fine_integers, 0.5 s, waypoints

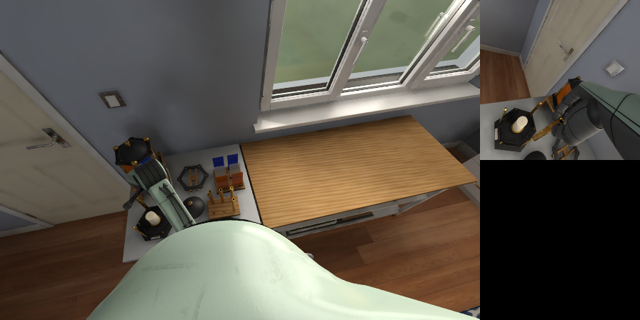R 501 281 1087, 1 0 -100, 74 68 0, 6, tips 19 42 149, 31 68 150, 7 67 150, -13 51 68. Base. Camera 101 -12 1787, 56 -10 -82, -18 -98 0
50110,28146,108688,12636,28696,5,635,1925,4208,14852,3081,6771,15006,739,6734,14964,-1343,5081,6774,0,0,0

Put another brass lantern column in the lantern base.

50171,28283,107442,12638,28704,74,0,2108,5458,14501,2906,5972,14710,758,6269,14738,-1339,5005,6903,42,0,-3
